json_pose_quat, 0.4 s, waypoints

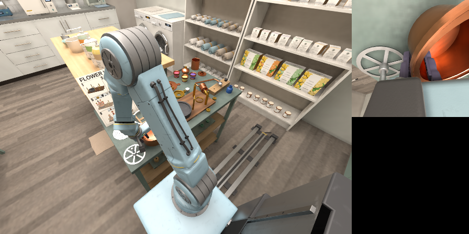R 399 28 33, 1 -23 -97, 0 -97 23, 24. Base. Camera 0 134 642, 51 -43 -75, -65 -76 0
{"arm": {"position": [0.399, 0.028, 0.033], "rotation": [0.115, 0.993, 0.000, 0.004], "gripper": 0.024}, "base": [0.000, 0.000, 0.000]}

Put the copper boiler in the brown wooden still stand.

{"arm": {"rotation": [0.116, 0.993, 0.000, 0.004], "gripper": 0.000}}
